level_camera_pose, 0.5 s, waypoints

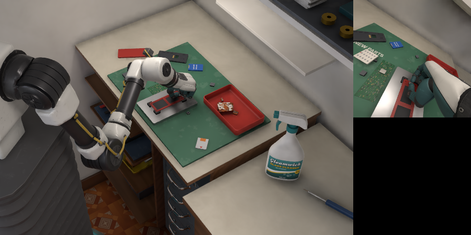R 2 1256 1280, -8 99 10, 88 2 47, 0, tips 18 36 107, 19 53 108, 7 45 63, -10 43 56, -22 42 51. Base. Camera 2172, -1 73 68, 100 1 0
R501814570492599510588502547000t500500500i500500500m500500500r500500500l500500500 B500500500

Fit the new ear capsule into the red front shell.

Rt501505497i501495498
